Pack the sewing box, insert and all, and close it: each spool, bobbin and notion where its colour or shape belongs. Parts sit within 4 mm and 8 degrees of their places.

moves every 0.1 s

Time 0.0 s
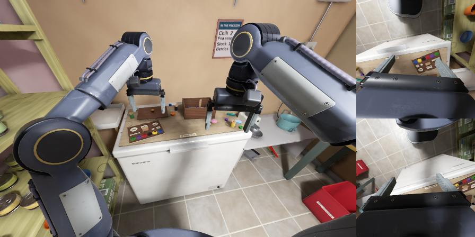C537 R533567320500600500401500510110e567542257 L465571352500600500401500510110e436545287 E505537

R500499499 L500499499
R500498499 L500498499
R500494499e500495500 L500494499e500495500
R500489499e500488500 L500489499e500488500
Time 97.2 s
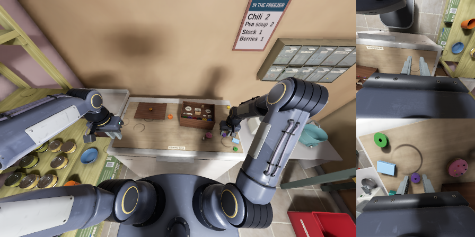C553 R573682346500600500401500515035e570557304 L425624313500600500400500505020e415538240 E502553

hold
R500500499500500500485
hold
hold
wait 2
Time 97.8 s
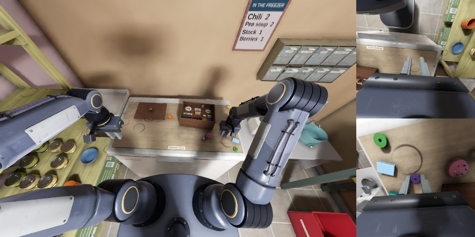C553 R573682346500600500401500515026e570557304 L425624313500600500400500505020e415538240 E502553

hold
R500498499
R500491499
R498481500
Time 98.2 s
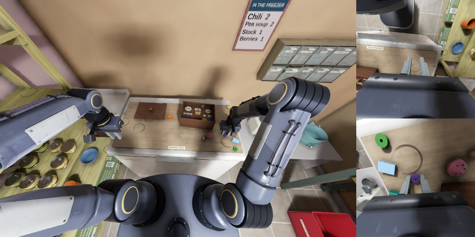C553 R573681346500600500401500515024e570556303 L425624313500600500400500505020e415538240 E502553

R491467503500498500500
R483457506500497500500
R477453509500496500500
R474455510500496500500
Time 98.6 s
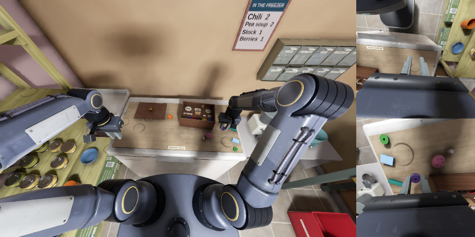C553 R566663350500600500401500511024e567549295 L425624313500600500400500505020e415538240 E502553

R474465511499496500500
R473477511499496500500
R465488515500494500500
R456495518500492500500
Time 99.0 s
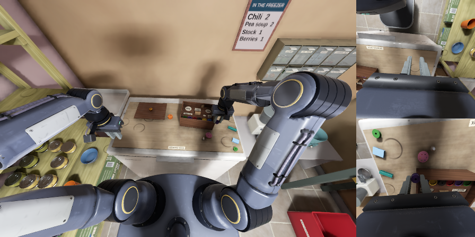C553 R553654356500600500400500503024e562546294 L425624313500600500400500505020e415538240 E502553

R449498521500491500500
R448499522500491500500
R448500521501492500500
R448500521501492501500
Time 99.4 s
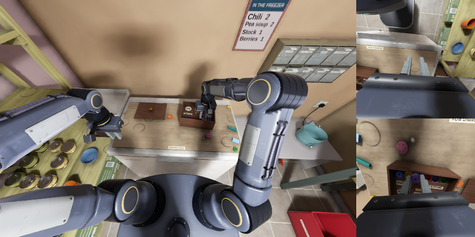C553 R534654364501600500400501492024e552551302 L425624313500600500400500505020e415538240 E502553

R453500519500492501500
R460501517500493500500
R470503512501495500500
R482503507501497500500
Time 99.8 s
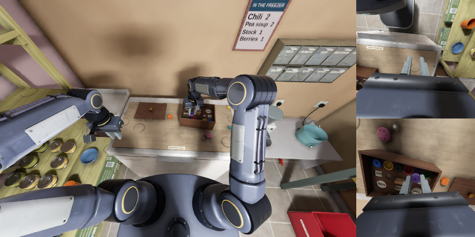C553 R516655371501600500402501482024e543556308 L425624312500600500400500505020e415538239 E502553

R492501503
hold
R501500499
hold
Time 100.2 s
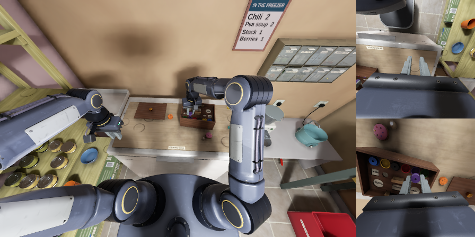C553 R515655372500600500402500481024e541557309 L425624312500600500400500505020e415538240 E502553

L501499499
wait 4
R502506499
R502513499
R501520498
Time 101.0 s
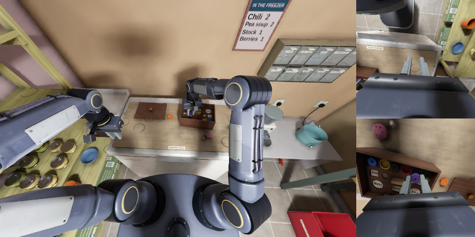C553 R515658372500600500402500482024e541558311 L425624313500600500400500505020e415538240 E502553

R500521499
R501518499
R501513499
R501507499
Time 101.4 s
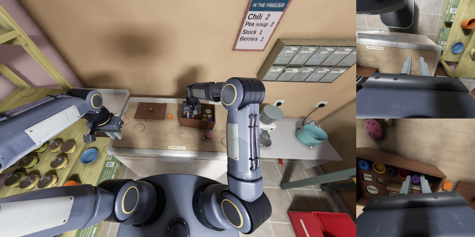C553 R515665372500600500402500482024e540561313 L425624312500600500400500505020e415538239 E502553

R501505499
hold
hold
hold
R500500499500500500510
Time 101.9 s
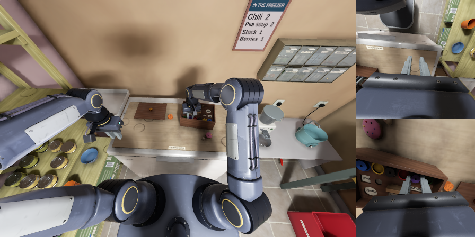C553 R515667372500600500402500482024e540562314 L425624312500600500400500505020e415538240 E502553

R500500499500500500507
hold
hold
R501495499
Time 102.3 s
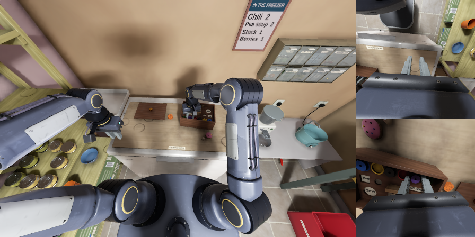C553 R515667372500600500402500482031e540562314 L425624312500600500400500505020e415538239 E502553

R501488499
R502478498
R503468497
R510468491500503500526
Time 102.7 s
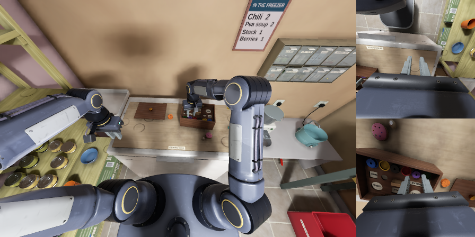C553 R516657371500600500402500482031e541558310 L425624312500600500400500505020e415538239 E502553

R522480481500507500500
R533493472500510500500
R538499468500511500500
R539506467500512500500
